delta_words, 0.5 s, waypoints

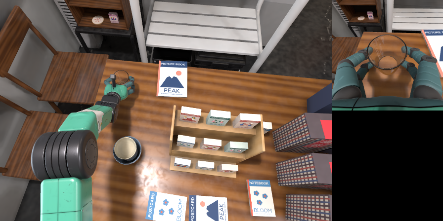R -210 769 476, 3 54 84, 100 0 -4, 64, tips 19 -41 146, 18 39 146, -18 39 146, -18 -40 146. Camera 837, -1 92 39, 100 1 0

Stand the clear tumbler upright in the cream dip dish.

R right 2 up 67 near 10 tipaway 0 close 15t500517497i500476495m500476495r500524495
